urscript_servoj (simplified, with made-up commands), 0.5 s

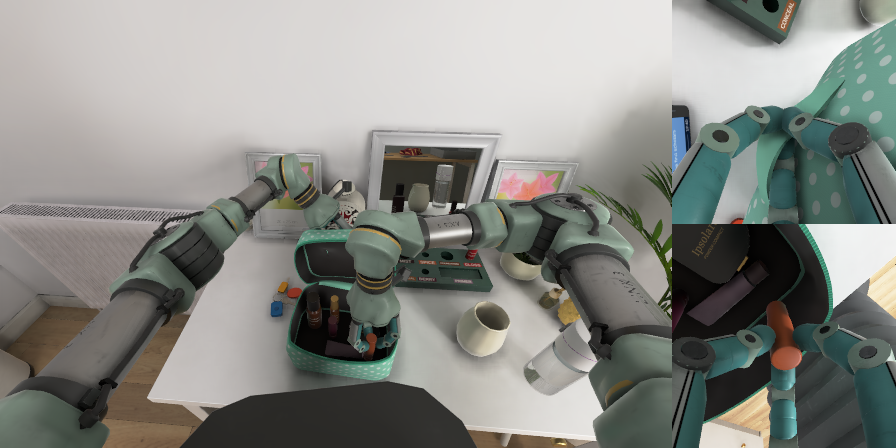R joints 82 30 -92 123 -123 108 52, 344 -100 880, -19 -2 -98, -98 -10 19, 15, tips 0 -15 147, 14 8 147, -14 7 147. L joints 75 2 -66 42 -109 99 -126, 587 -88 909, -23 -61 -76, -57 -55 61, 0, tips 0 5 148, 5 -4 148, -9 -7 149. Torso joints 347. Base. Camera 111 -9 1390, 75 -7 -66, -9 -100 0
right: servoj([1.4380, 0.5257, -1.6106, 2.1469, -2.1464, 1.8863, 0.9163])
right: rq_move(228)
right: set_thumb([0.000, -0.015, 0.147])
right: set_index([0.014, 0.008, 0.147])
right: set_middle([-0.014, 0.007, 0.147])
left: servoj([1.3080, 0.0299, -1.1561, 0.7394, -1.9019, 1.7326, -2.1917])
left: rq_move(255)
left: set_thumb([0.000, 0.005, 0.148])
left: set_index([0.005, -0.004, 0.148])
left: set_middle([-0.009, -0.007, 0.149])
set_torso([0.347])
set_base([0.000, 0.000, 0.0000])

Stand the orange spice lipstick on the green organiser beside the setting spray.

right: servoj([1.5354, 0.7122, -1.5251, 2.1205, -2.0319, 1.9575, 0.9146])
right: rq_move(254)
right: set_thumb([0.000, 0.001, 0.138])
right: set_index([-0.009, -0.005, 0.133])
right: set_middle([0.008, -0.005, 0.133])
left: servoj([1.3062, 0.0309, -1.1544, 0.7418, -1.9019, 1.7292, -2.1902])
left: rq_move(176)
left: set_thumb([0.000, -0.025, 0.127])
left: set_index([-0.029, 0.017, 0.115])
left: set_middle([0.027, 0.015, 0.116])
set_base([0.000, 0.000, 0.0001])
